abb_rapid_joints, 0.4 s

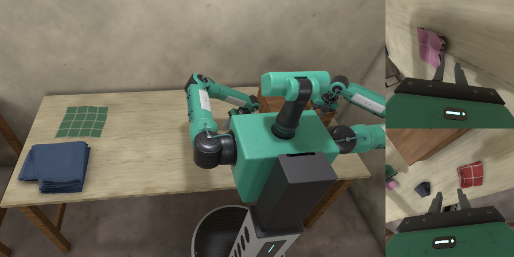R joints 128 91 -118 140 -78 88 -112, 348 -349 251, 4 17 -98, -30 -94 -18, 39. L joints 88 0 -118 85 -91 99 -92, 515 36 39, -3 61 -80, 4 -79 -61, 25. Torso joints 629. Base. Camera -503 401 1169, 67 -11 -74, -12 -99 3
T_ROB_R: MoveAbsJ [128.3,90.9,-117.6,140.5,-78.0,88.0,-112.1], vmax, fine, tool0;
T_ROB_R: g_MoveTo 39.0;
T_ROB_L: MoveAbsJ [87.7,0.2,-118.4,84.6,-91.2,98.6,-92.1], vmax, fine, tool0;
T_ROB_L: g_MoveTo 25.1;
Set_torso [629.1];
Set_base [0.0,0.0,0.0];

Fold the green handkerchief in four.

T_ROB_L: MoveAbsJ [90.5,9.1,-113.3,94.4,-92.0,91.1,-91.6], vmax, fine, tool0;
T_ROB_L: g_MoveTo 28.1;
Set_base [0.1,0.2,0.0];
